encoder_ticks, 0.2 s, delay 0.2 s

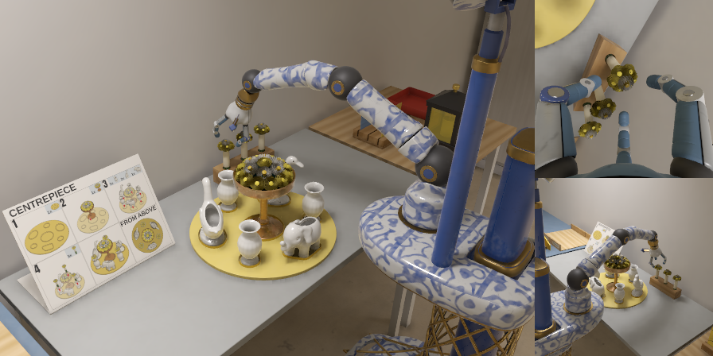R joints -3 56 3 54 -7 46 10, 781 51 201, 43 0 -90, 90 -3 43, 73, tips 0 -44 147, 38 22 147, -38 22 147. Torso joints 580. Base. Camera -444 1310 1130, 54 -65 -53, -76 -65 1
2011,2681,2087,2658,1972,2568,2163,73,0,-44,147,38,22,147,-38,22,147,580,0,0,2048

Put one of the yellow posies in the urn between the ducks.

2011,2772,2084,2568,1973,2568,2162,72,0,-45,147,38,22,147,-38,22,147,580,0,0,2048
